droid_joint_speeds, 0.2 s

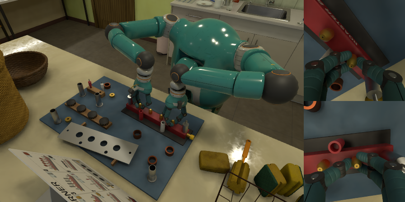R joints 99 39 -73 104 -93 90 -14, 430 -17 66, 10 -2 -99, 18 -98 4, 6, tips 0 -12 145, 12 11 146, -12 11 146. L joints 108 64 -89 125 -85 79 -127, 385 154 65, 7 7 -100, -87 49 -2, 6, tips 0 11 145, 12 -12 146, -12 -11 146. Torso joints 468. Base. Camera 833 493 683, -50 -54 -67, -75 66 2

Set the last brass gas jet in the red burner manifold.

[-0.04, -0.02, 0.05, -0.04, -0.01, 0.05, 1.92, 1.00, 0.000, 0.000, 0.000, 0.000, 0.000, 0.000, 0.000, 0.000, 0.000, 0.00, 0.00, 0.00, 0.00, 0.00, 0.00, 0.00, 1.00, 0.000, 0.000, 0.000, 0.000, 0.000, 0.000, 0.000, 0.000, 0.000, 0.000, 0.000, 0.000, 0.00]
